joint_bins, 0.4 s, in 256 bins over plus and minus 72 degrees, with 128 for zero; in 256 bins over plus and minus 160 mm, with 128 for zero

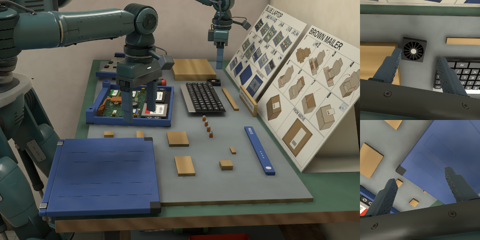R joints 83 52 -85 104 -94 90 -107, 456 -238 125, 0 0 -100, -36 -93 0, 78. L joints 97 42 -117 58 -73 74 17, 580 375 90, 0 0 -100, 8 -100 0, 59. Torso joints 421. Base. Camera 707 -1206 506, -15 92 -37, 98 17 3

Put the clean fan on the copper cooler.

128 128 128 128 128 128 128 181 123 126 129 121 129 126 128 138 128 128 128 128
